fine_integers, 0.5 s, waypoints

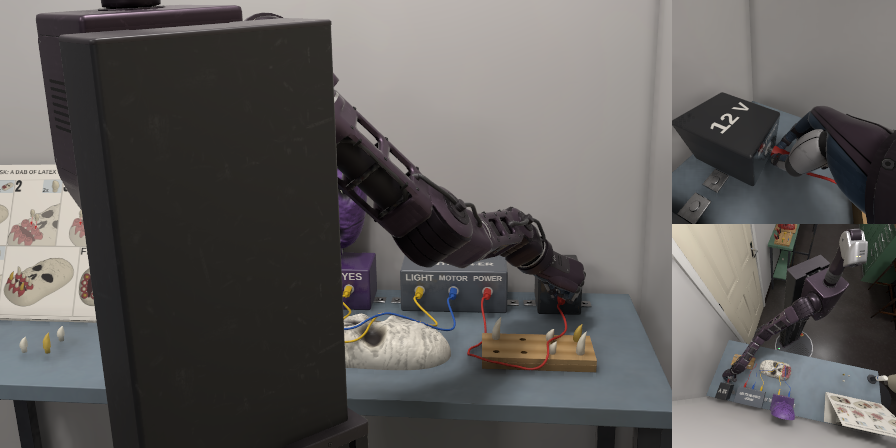R 74 -734 847, 37 -36 -86, -69 -72 0, 0, tips 13 30 104, 13 49 105, 6 37 55, -8 35 49, -18 35 45. Base. Camera -813 347 1390, 79 -55 -28, -58 -81 -5
7368,-73393,84687,26410,-10679,7366,11,1314,3025,10397,1329,4856,10532,581,3737,5513,-841,3534,4893,-1786,3451,4471,0,0,0

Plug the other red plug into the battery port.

8462,-73866,84688,26215,-11014,7329,0,1809,6204,8706,2055,1555,8436,581,3737,5299,-844,3589,4771,-1823,3485,4350,-10,5,-8
